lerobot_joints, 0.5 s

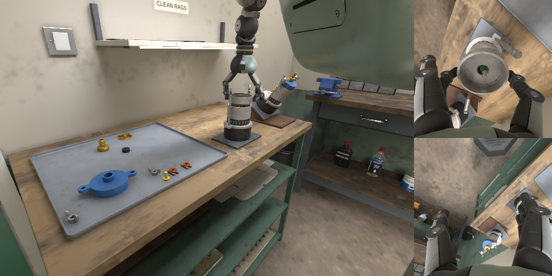R joints 141 36 -123 121 -70 34 79, 449 -185 362, 0 0 -100, 0 100 0, 126, tips 0 -75 145, 23 74 147, 0 74 147, -23 74 147. L joints 104 9 -121 72 -67 22 47, 618 77 175, -1 0 -100, 28 96 0, 84, tips 0 52 145, 23 -88 141, 0 -50 147, -23 -78 145. Torso joints 831. Base. Camera -153 219 343, 92 -2 -40, -2 -100 2
{"right_j1.pos": 140.7, "right_j2.pos": 36.0, "right_j3.pos": -123.0, "right_j4.pos": 120.5, "right_j5.pos": -69.6, "right_j6.pos": 33.8, "right_j7.pos": 78.9, "right_grip.pos": 100, "right_thumb_x.pos": 0.0, "right_thumb_y.pos": -75.3, "right_thumb_z.pos": 145.1, "right_index_x.pos": 23.0, "right_index_y.pos": 73.6, "right_index_z.pos": 146.7, "right_middle_x.pos": 0.0, "right_middle_y.pos": 73.6, "right_middle_z.pos": 146.7, "right_ring_x.pos": -23.0, "right_ring_y.pos": 73.6, "right_ring_z.pos": 146.7, "left_j1.pos": 104.1, "left_j2.pos": 8.9, "left_j3.pos": -121.1, "left_j4.pos": 71.8, "left_j5.pos": -66.6, "left_j6.pos": 22.2, "left_j7.pos": 47.4, "left_grip.pos": 67, "left_thumb_x.pos": 0.0, "left_thumb_y.pos": 51.5, "left_thumb_z.pos": 145.2, "left_index_x.pos": 23.0, "left_index_y.pos": -87.9, "left_index_z.pos": 140.7, "left_middle_x.pos": 0.0, "left_middle_y.pos": -50.0, "left_middle_z.pos": 147.0, "left_ring_x.pos": -23.0, "left_ring_y.pos": -77.7, "left_ring_z.pos": 145.3, "t1.pos": 831.0, "forward.pos": 0.0, "left.pos": 0.0, "turn_left.pos": 0.0}

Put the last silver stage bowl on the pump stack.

{"right_j1.pos": 140.7, "right_j2.pos": 36.0, "right_j3.pos": -123.0, "right_j4.pos": 120.5, "right_j5.pos": -69.6, "right_j6.pos": 33.8, "right_j7.pos": 78.9, "right_grip.pos": 100, "right_thumb_x.pos": 0.0, "right_thumb_y.pos": -75.3, "right_thumb_z.pos": 145.1, "right_index_x.pos": 23.0, "right_index_y.pos": 73.6, "right_index_z.pos": 146.8, "right_middle_x.pos": 0.0, "right_middle_y.pos": 73.6, "right_middle_z.pos": 146.8, "right_ring_x.pos": -23.0, "right_ring_y.pos": 73.6, "right_ring_z.pos": 146.8, "left_j1.pos": 103.6, "left_j2.pos": 9.3, "left_j3.pos": -121.2, "left_j4.pos": 72.0, "left_j5.pos": -66.3, "left_j6.pos": 21.7, "left_j7.pos": 47.2, "left_grip.pos": 55, "left_thumb_x.pos": 0.0, "left_thumb_y.pos": 42.6, "left_thumb_z.pos": 145.3, "left_index_x.pos": 23.0, "left_index_y.pos": -87.8, "left_index_z.pos": 140.8, "left_middle_x.pos": 0.0, "left_middle_y.pos": -36.5, "left_middle_z.pos": 146.9, "left_ring_x.pos": -23.0, "left_ring_y.pos": -77.6, "left_ring_z.pos": 145.3, "t1.pos": 831.1, "forward.pos": 0.0, "left.pos": 0.0, "turn_left.pos": 0.0}
